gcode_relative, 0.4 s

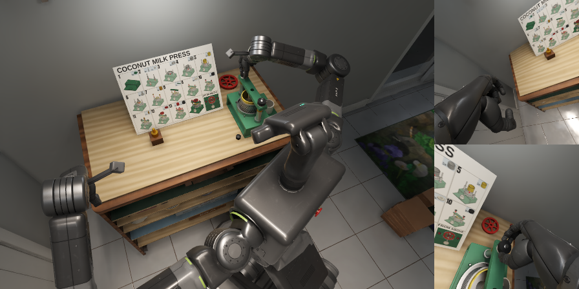R 457 -369 215, 0 1 -100, 78 -62 0, 25, tips 15 28 124, 24 67 125, 6 68 125, -10 43 56, -22 42 51. L 373 369 320, -1 0 -100, -98 18 1, 21, tips 17 -22 107, 17 -72 108, 6 -43 74, -10 -40 66, -22 -39 60. Base. Camera -56 354 977, 37 -41 -83, -73 -69 1

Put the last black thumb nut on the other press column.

T1 G91 G1 X1.4 Y1.3 Z-0.7 A0.1 B-0.1 C-36.8 S9.7
T2 G91 G1 X0.7 Y0.1 Z-0.3 A0.0 B0.0 C0.0 S20.7
